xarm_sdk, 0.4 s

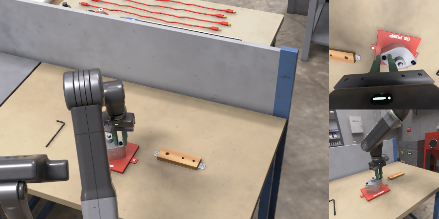R 543 203 85, 0 0 -100, -27 96 0, 21. Base. Camera -619 -512 1443, 67 31 -67, 38 -92 -5
arm.set_servo_cartesian([542.6, 203.3, 85.2, -179.9, 0.1, -164.5])
arm.set_gripper_position(162)
base.move(0.0, 0.0, 0.0)

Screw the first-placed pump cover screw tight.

arm.set_servo_cartesian([542.9, 203.7, 85.6, -179.8, -0.1, -164.6])
arm.set_gripper_position(0)
